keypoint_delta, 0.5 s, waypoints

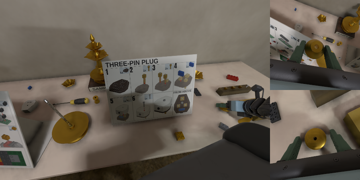R 500 462 327, 5 79 61, 100 1 -10, 73. L -411 145 163, -18 73 65, 96 0 27, 47. Base. Head -20 46. Camera 484, 0 72 70, 100 0 0

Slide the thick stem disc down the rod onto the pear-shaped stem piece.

R500499500528501498471501503 L500499499491500499510500504 B500500500
